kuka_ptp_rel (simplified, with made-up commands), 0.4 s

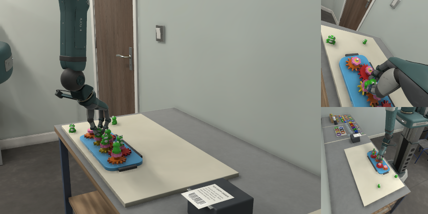R joints -35 62 124 -43 0, 407 258 81, 0 1 -100, 82 57 1, 10, tips 15 32 124, 23 55 124, 6 58 125. Torso joints 856. Base. Camera 212 -945 503, 32 91 -27, 94 -34 0

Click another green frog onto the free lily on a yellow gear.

PTP_REL {A1 -0.12, A2 -0.74, A3 0.47, A4 0.24, A5 0.09}
GRIP(0.0)
